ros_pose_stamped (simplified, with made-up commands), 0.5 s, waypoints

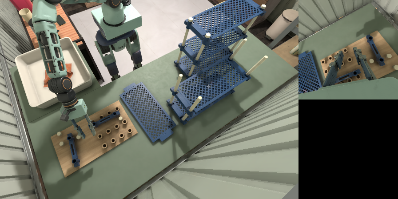R 591 -461 967, 57 -12 -81, -23 -97 -2, 41. Base. Camera 887 -286 1738, -34 23 -91, 53 84 1
pose: {position: {x: 0.5907, y: -0.4611, z: 0.9666}, orientation: {x: 0.944, y: -0.116, z: 0.307, w: 0.026}}
gripper: {position: 0.0414}
base: {forward: 0.0000, left: 0.0000, turn_left: 0.000}

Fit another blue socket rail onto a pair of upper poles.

pose: {position: {x: 0.5738, y: -0.6067, z: 0.8721}, orientation: {x: 0.927, y: -0.073, z: 0.366, w: 0.026}}
base: {forward: 0.0000, left: -0.0001, turn_left: 0.000}
